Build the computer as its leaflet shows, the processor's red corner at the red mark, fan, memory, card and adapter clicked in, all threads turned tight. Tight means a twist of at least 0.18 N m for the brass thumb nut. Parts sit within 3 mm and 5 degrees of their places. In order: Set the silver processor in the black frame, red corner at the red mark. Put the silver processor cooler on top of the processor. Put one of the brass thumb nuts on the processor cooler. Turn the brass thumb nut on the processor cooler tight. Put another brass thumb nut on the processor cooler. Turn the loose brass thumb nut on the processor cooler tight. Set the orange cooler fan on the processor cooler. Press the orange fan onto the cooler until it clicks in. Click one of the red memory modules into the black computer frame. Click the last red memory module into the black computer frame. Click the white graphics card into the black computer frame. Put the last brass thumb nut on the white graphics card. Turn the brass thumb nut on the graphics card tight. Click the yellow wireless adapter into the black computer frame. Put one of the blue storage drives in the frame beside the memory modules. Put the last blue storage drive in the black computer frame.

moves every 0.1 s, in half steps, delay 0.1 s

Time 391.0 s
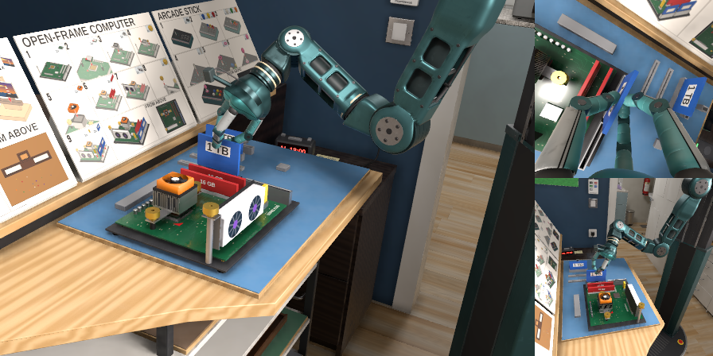C525 R487609538455588517544505589002t500485652i506503651m494503651e570584508

hold
R497498505495496493500
R495496509490494485500
R496498507493496487500
R498504504
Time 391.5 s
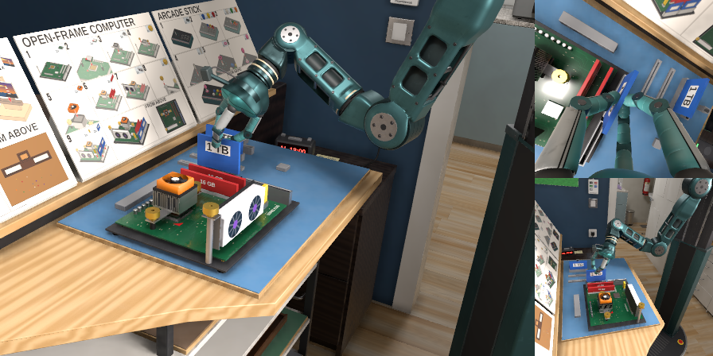C525 R486608539461591512542506590002t500485652i506503651m494503651e565581512

R500508500
R501512498
R498510499
R495504502
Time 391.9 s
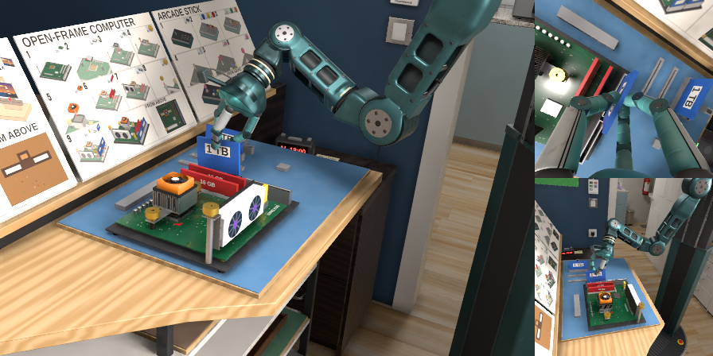C525 R486610539462592512542506590002t500485652i506503651m494503651e565582512

R499504502502500505500
R505508498504500509500
R509510496506500510500
R507508495505500507500
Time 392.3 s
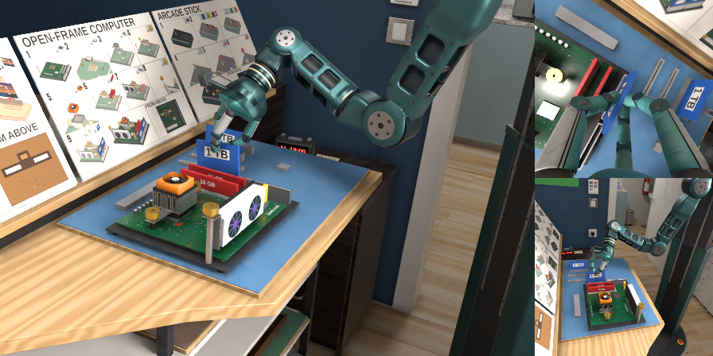C525 R486611539459590513542506590002t500485652i506503651m494503651e567582510

R504506497
hold
hold
hold
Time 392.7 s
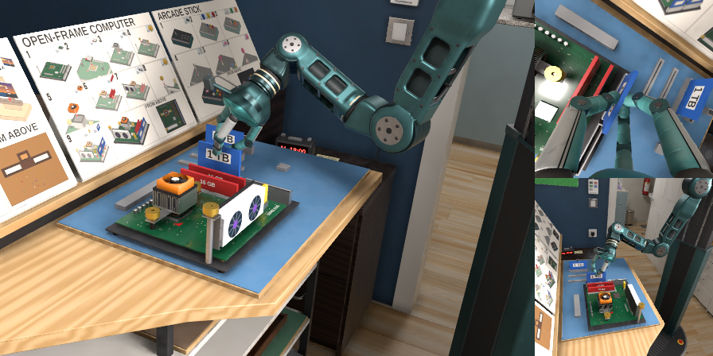C525 R487613539456589515542506591002t500485652i506503651m494503651e570583508

R500508500
R500516500
R502520501
R500518500
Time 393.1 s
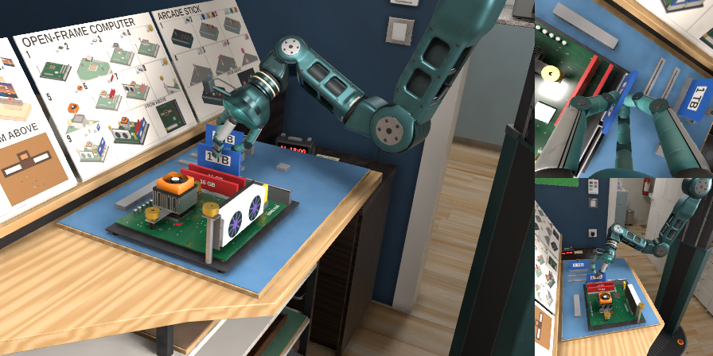C525 R487614539456589515542506591002t500485652i506503651m494503651e570584508

R500512500
hold
hold
Rt500509496i491495494m510494494
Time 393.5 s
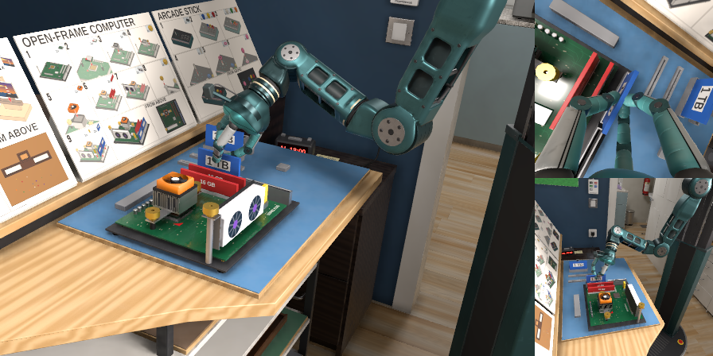C525 R487617539456588515542506591002t500485652i506503651m494503651e571584508

Rt500499500i499500500m501500500
Ri501500500m499500500
Rt500499500i501501500m499501500
Rt500499499i502501499m498501499
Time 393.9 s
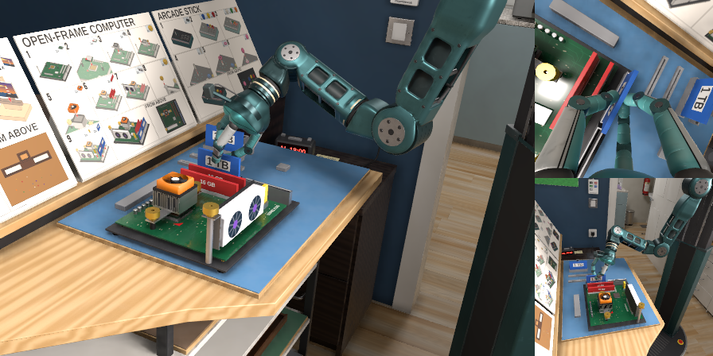C525 R487617539456589515542506591006t500483653i507504652m493504652e571584508

Rt500498499i502501499m498501499
Rt500493500i509505501m489506500
Rt500493500i510506501m489506500
Rt500496500m491505501
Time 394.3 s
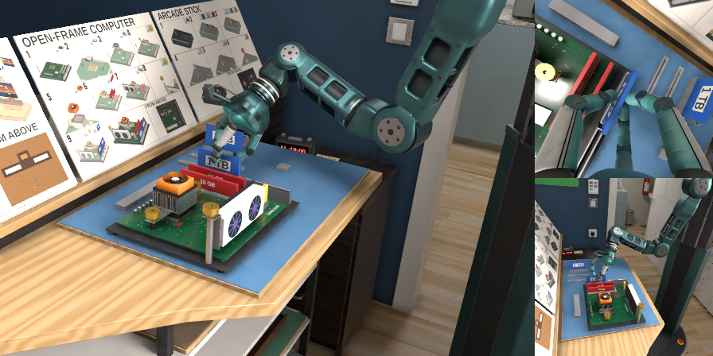C525 R487617539456589515542506591016t500478652i512507651m488507651e571584508

Rt500501500i504503501m496502501
R500498500t500503500
R499494497
R499488497
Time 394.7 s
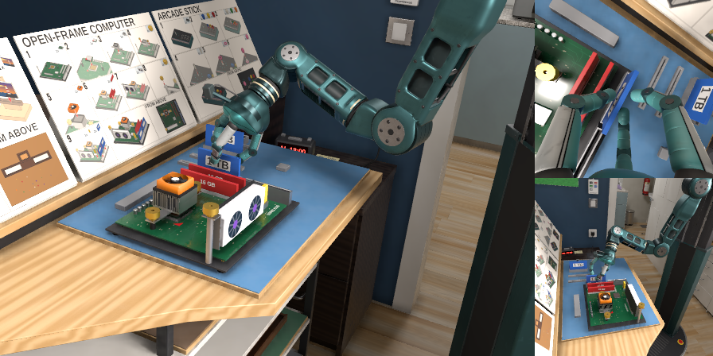C525 R487617539456589515542506591026t500478652i518511652m481511652e571584508

R498478499
R499472511
R500468530499500502500
R501474556
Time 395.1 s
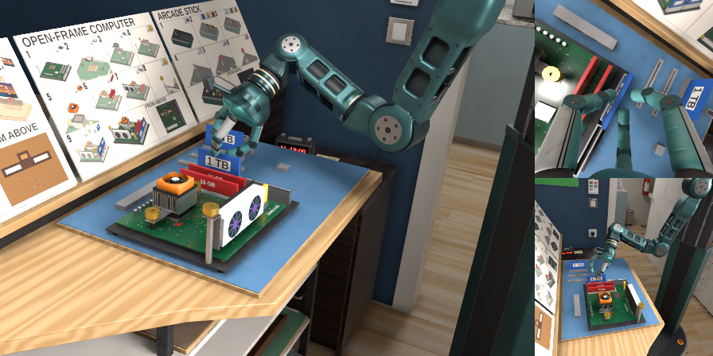C525 R487612540456588515542506591026t500479652i518511652m481511652e570583509

R501482578
R500488596501502498500
R500494600
R500500600
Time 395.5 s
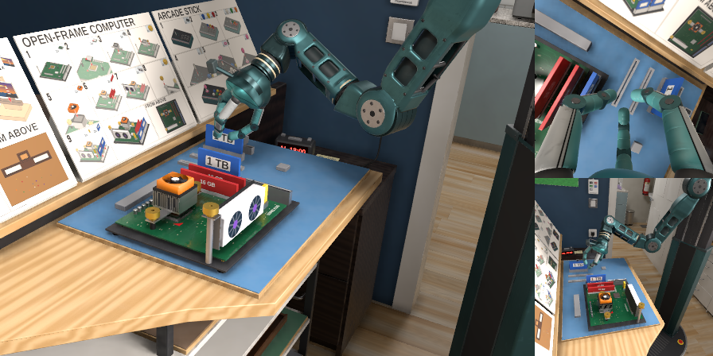C525 R487608560456589515543506590026t500479652i518511652m481511652e563578522

R500504600502502501500
R500506591
R502510576
R500512557
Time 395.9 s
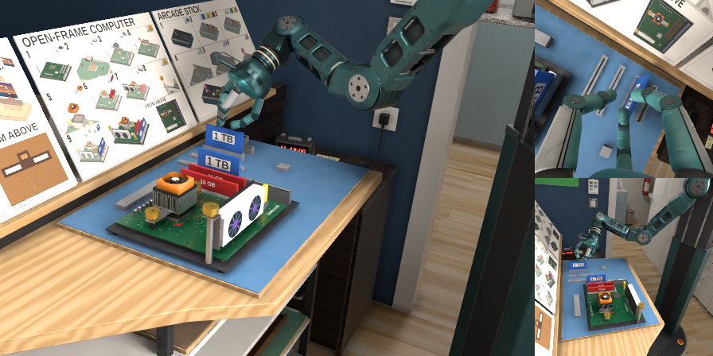C525 R487610579456588516543506590026t500479652i518511652m481511652e560570534

R500514537
R500512521
R500506509
R501504503
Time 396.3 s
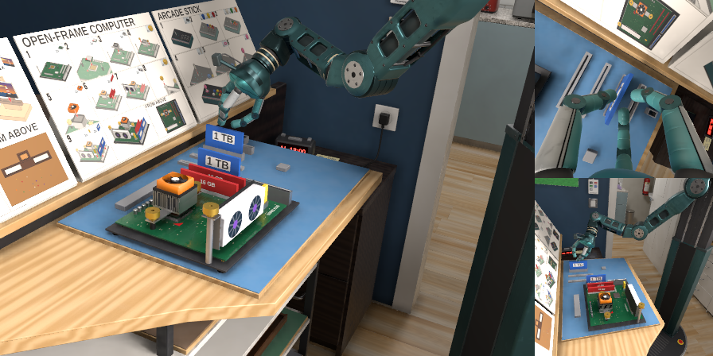C525 R487612585456588516543506590026t500479652i518511652m481511652e558567538

hold
hold
hold
R499508497
R499518497
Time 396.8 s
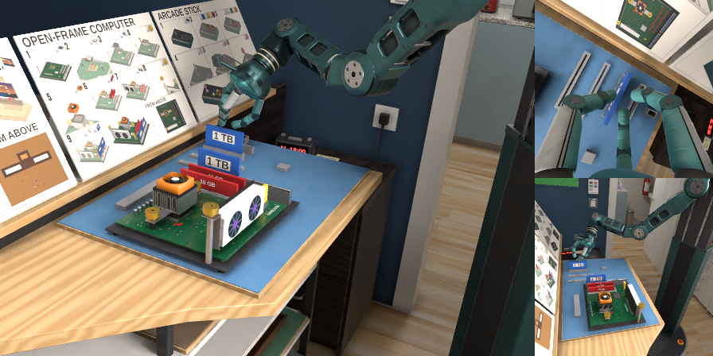C525 R487613585456588516543505590026t500479652i518511652m481511652e559567538

R501526498
R500528500
R500524500
R500516500
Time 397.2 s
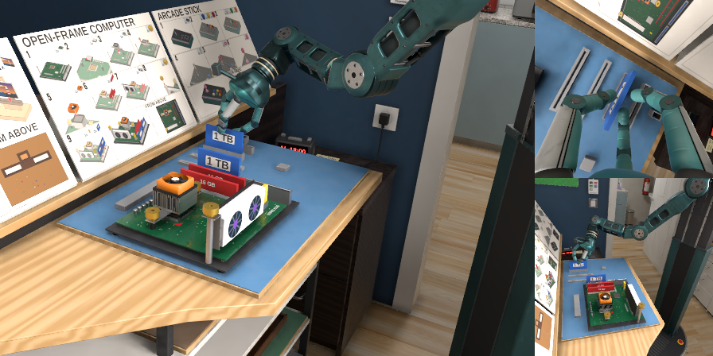C525 R487619585456588516543505590026t500479652i518511652m481511652e559567538

R500508500
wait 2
Rt500502500i498499500m502499500
Rt500505500i496498500m504498500
Ri496497500m504498500
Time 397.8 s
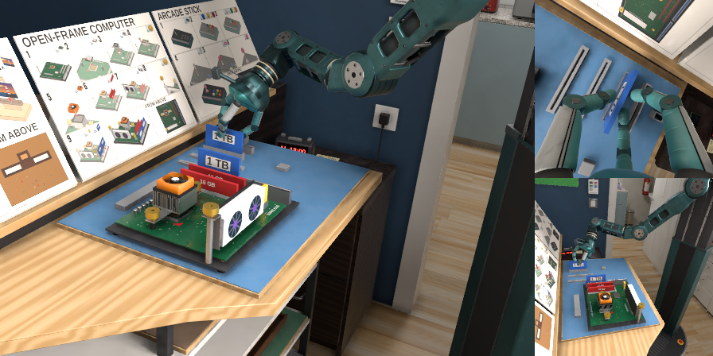C525 R487620585456588516543505590025t500479652i518510652m482511652e559567538

Rt500505500i496497500m504497500
Rt500505500i495497500m504497500
Rt500505500i495497500m504497500
Rt500502500i495497500m505497500
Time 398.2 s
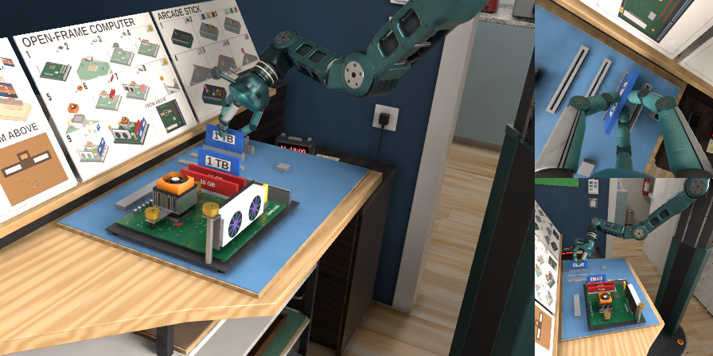C525 R487620585456588516543505590013t500486653i513507653m487508653e559567538

Rt500499500i500500499m505497500
Rm506497499
Rm506496499
Rt500502499i499500500
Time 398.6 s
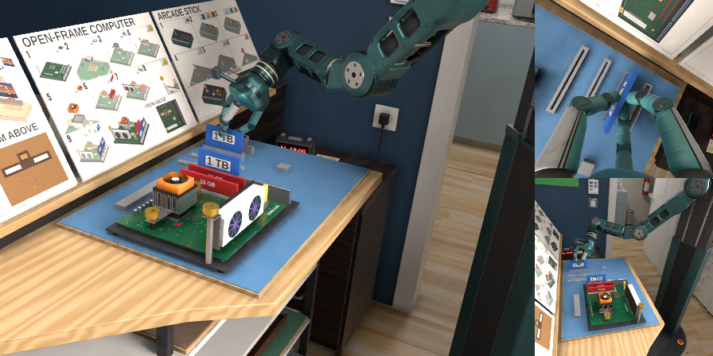C525 R487620585456588516543505590010t500484653i511506652m490506653e559567538

Rt500508496i492495496m508495494
Rt500515493i485491491m515491489
Rt500519490i481489487m520489484
Rt500518491i484491489m518490487
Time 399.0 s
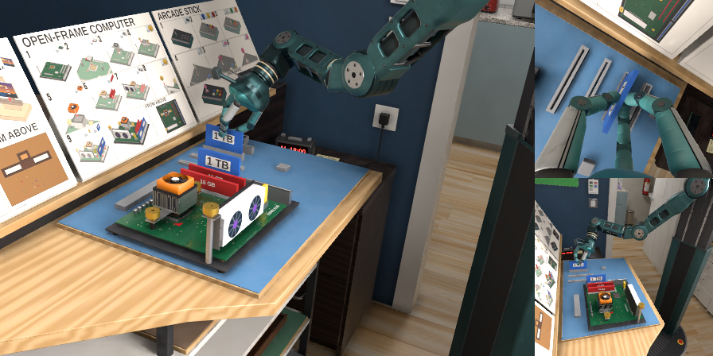C525 R487620585456588516543505590004t500485653i507504650m494504652e559567538

hold
hold
R500486500
R501472498
R504458489
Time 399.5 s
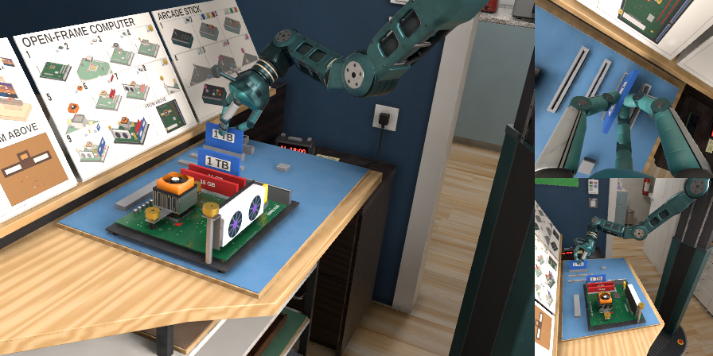C525 R487617585456588516543505590002t500485653i506503649m494503651e559567538

R511450476
R521452450
R531462426
R539474412500502500500
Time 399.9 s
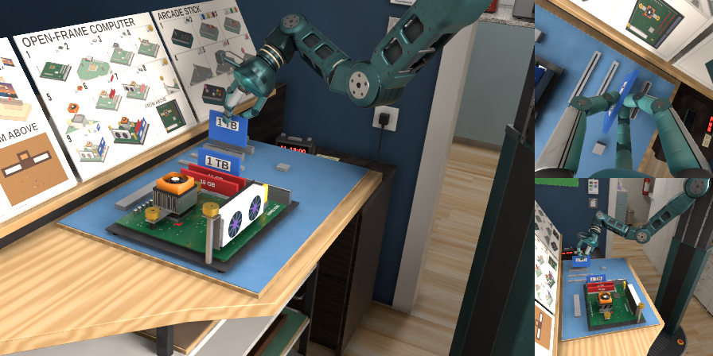C525 R491607575456588516543505590002t500485653i506503649m494503651e563574530

R541482408
R542488407
R542492407
R542498407501500498500
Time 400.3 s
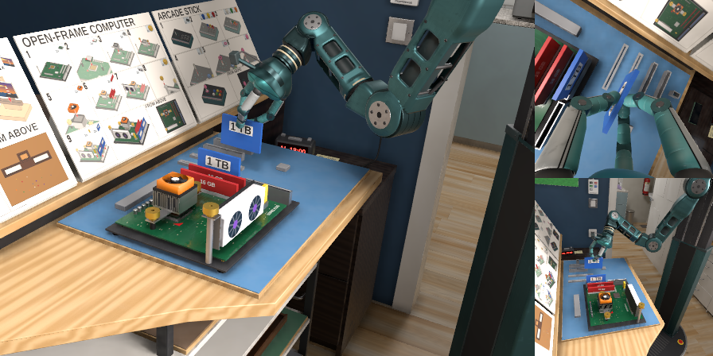C525 R499604558456588517544505589002t500485653i506503649m494503651e569580519

R543500409
R543504409
R542506411498500499500
R533510423
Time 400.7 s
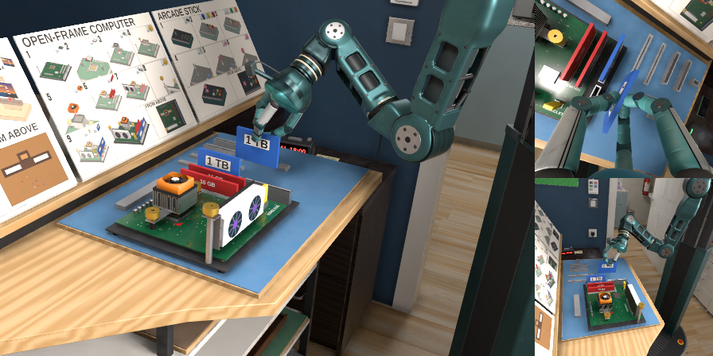C525 R509605536457588518545504589002t500485653i506503649m494503651e583587501

R525514438m517490488
R515516456
R508514473497500501500
R502510488
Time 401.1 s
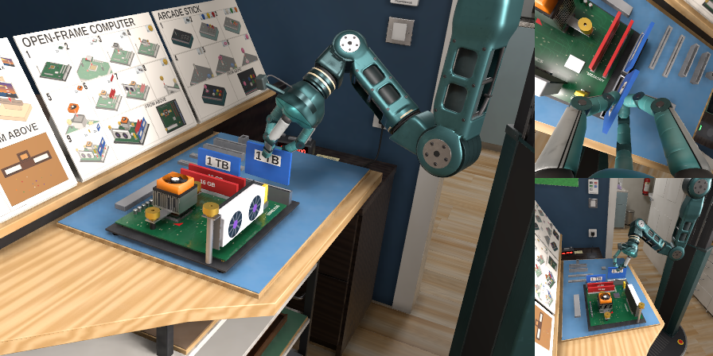C525 R513607526457588517545504589002t500485653i506503649m494503651e589587494

R500506496499498502500
R498502499
hold
R500500500
hold
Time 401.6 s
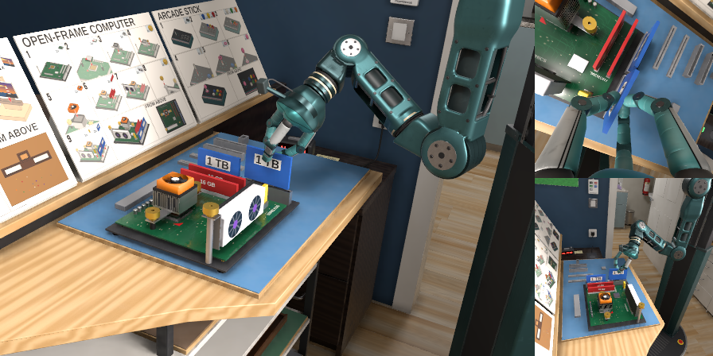C525 R513609525456588516544505590002t500485653i506503649m494503651e591587492

R500500500498500499500t500518490m516490489
R498500504495498493500
R496498507492496486500
R497500505492498489500
R498502504
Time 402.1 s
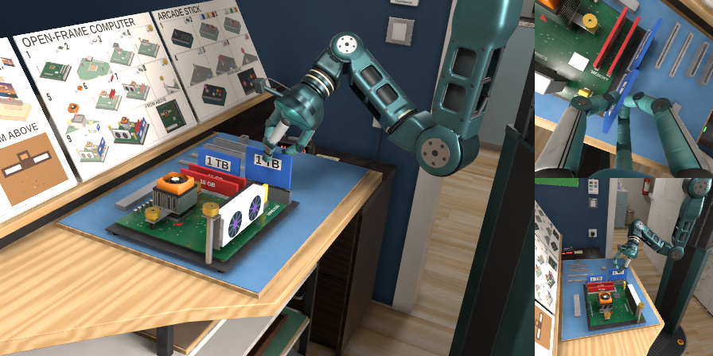C525 R513609526460591513543506590002t500485652i506503649m494503651e587587495

R502508501
R503512499
R498510499
R495504502
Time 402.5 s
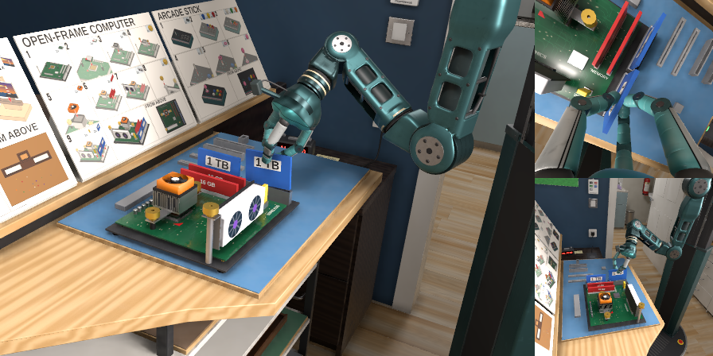C525 R513610526462592511543507590002t500485652i506503649m494503651e587587496

R497504501503498504500
R503508499504498509500
R509510496504500509500
R509510496505502507500
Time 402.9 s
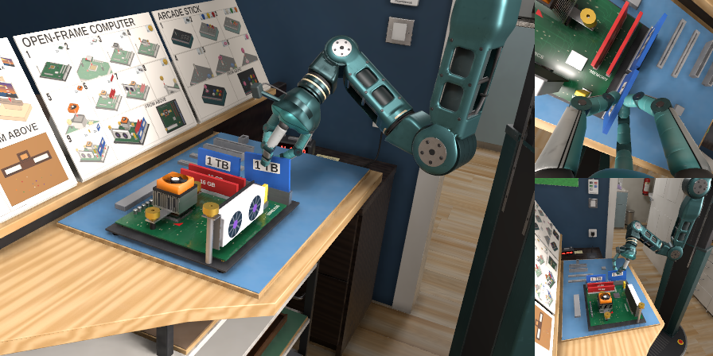C525 R512612526459590512542507590002t500485652i506503649m494503651e588587495

R504506497503500504500
hold
hold
hold
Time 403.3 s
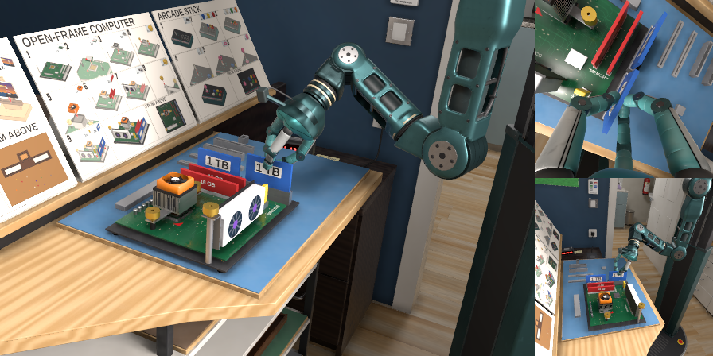C525 R513613526456589514542506590002t500485652i506503649m494503651e591587492

R500508500
R500516500
R501520498
R500520500
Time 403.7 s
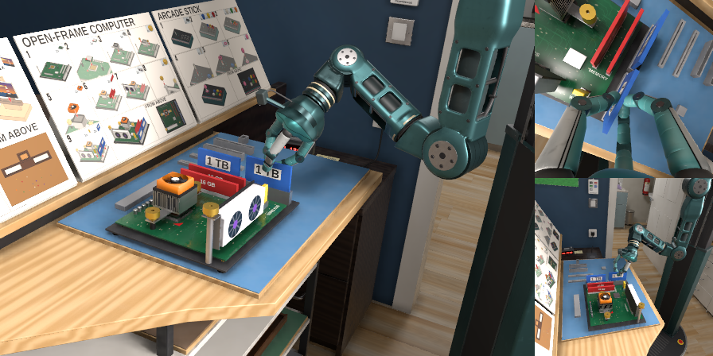C525 R513615526456589514542506590002t500485652i506503649m494503651e591587492

hold
R500504500t500519490m515491490
hold
hold
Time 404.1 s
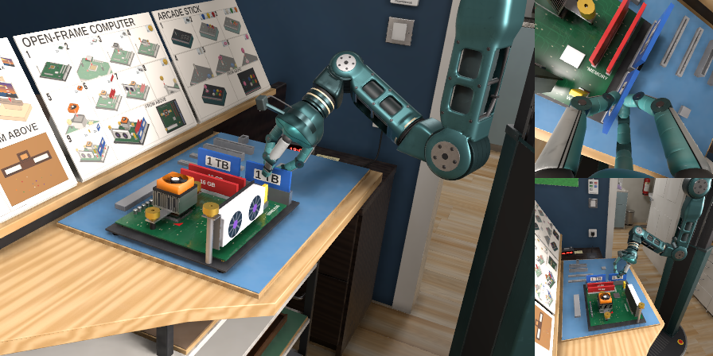C525 R513617526456589514542506590002t500485652i506503649m494503651e592587491

Rt500510495i492496495m508495495
Rt500500499i499500500m501500500
Rt500499500i501500500m499500500
Rt500499500i501501500m499501500
R500502500t500499500i502501500m498501500
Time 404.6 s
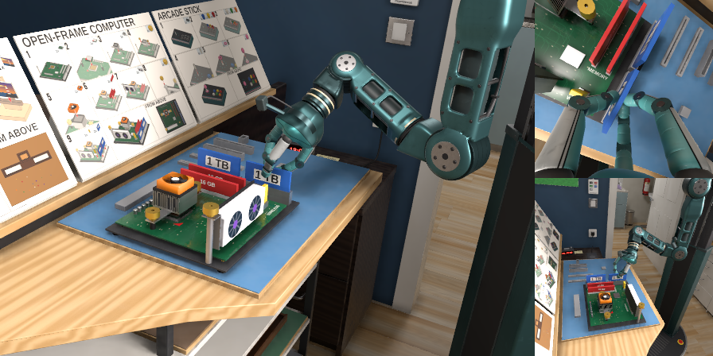C525 R513617526456589514542506590006t500483653i508504650m493504652e592587491

Rt500498500i502501500m498501500
Rt500494499i506504501m490506500
Ri507504502m489506500
Rt500498500i507504502m492505501
Rt500502501
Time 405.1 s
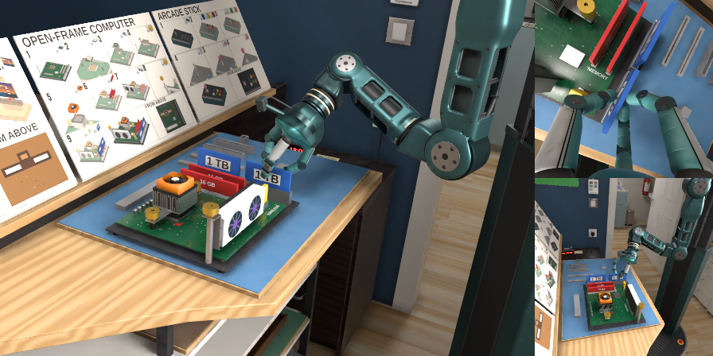C525 R513617526456589514542506590018t500478652i512507651m486508652e592587491

R500498500i503502501
R499494497t500501500
R499488497
R498478499
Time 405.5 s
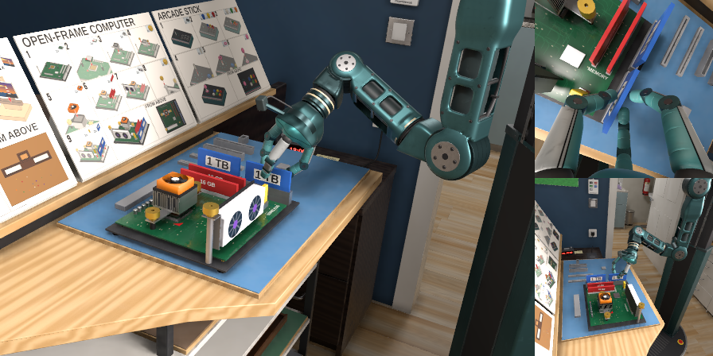C525 R513616526456589514542506590024t500480653i517510652m482510653e592587491

R500468500
R500462500
R500468500
R500484500
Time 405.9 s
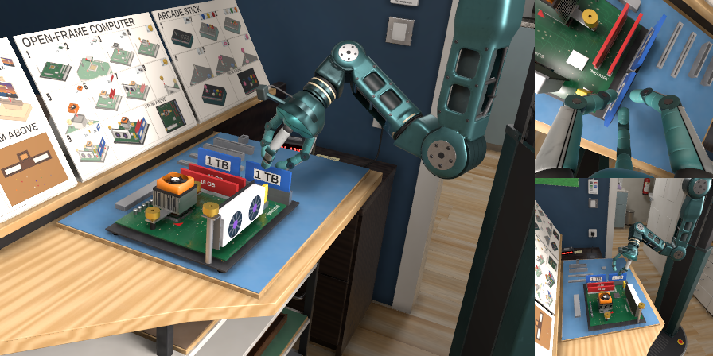C525 R513611525456589514542506590024t500479653i517510652m482510653e591587493

R500496500
hold
hold
R500490500t500495500i505503500m496503500
R500476500t500489500i510506500m491505500
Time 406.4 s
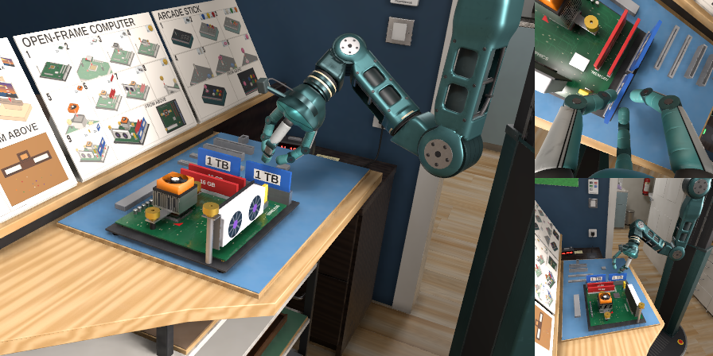C525 R513609525456589514542506590024t500479653i517510652m482510653e590587493

R497460501503500504500t500485500i514508500m486508500
R495448502503500506500t500483500i516509500m484509500
R488434505506502510500t500482500i517510500m483510500
R482424508508502514500t500485500i514508500m487508500
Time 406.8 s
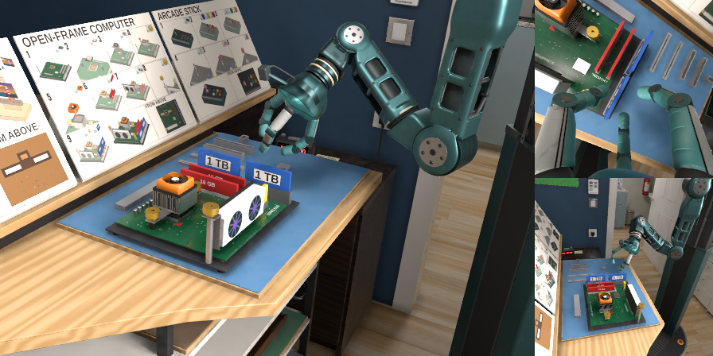C525 R513601526454588515542506590053t500464653i530517652m470517653e587587496

R471424511512500520500
R465434515513500523500
R465458515514502521500
R471480511511502517500
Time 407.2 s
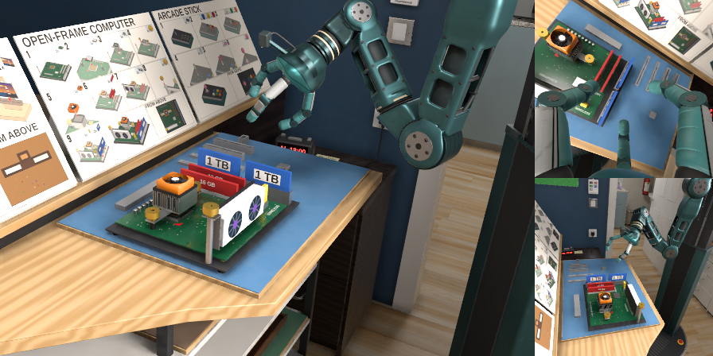C525 R507585528443579522542505591083t500450653i543525652m457525653e582587500

R480496507508500514500
R488504505506500510500
hold
R499504502501500503500
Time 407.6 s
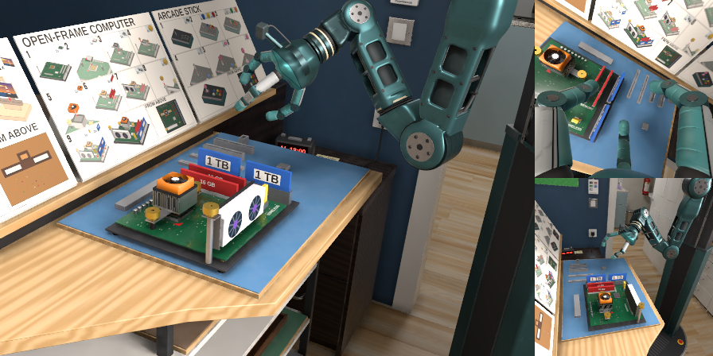C525 R502583530436572528543503590083t500450653i543525652m457525653e583587499

R500504500
hold
hold
hold
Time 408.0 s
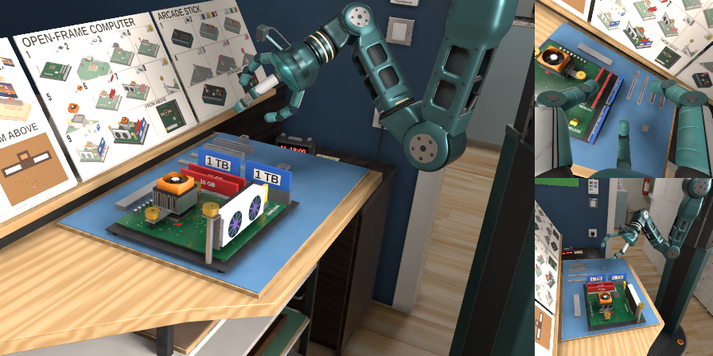C525 R502584530435571528543503590083t500450653i543525652m457525653e584587498

hold
hold
hold
hold
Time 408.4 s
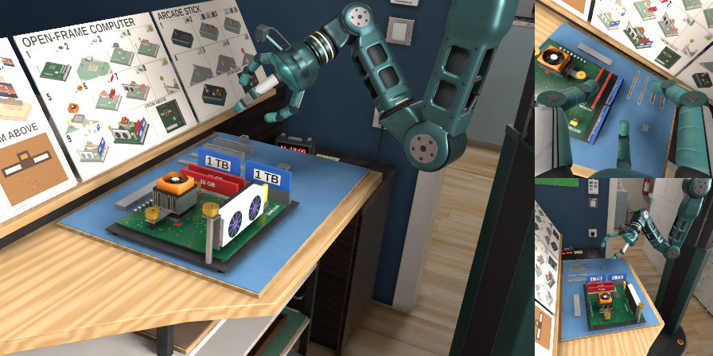C525 R502584530435571528543503590083t500450653i543525652m457525653e584587498

hold
hold
hold
hold
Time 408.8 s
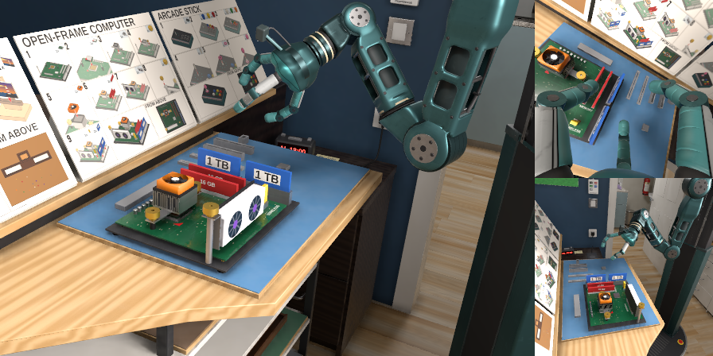C525 R502584530435571528543503590083t500450653i543525652m457525653e584587498

done
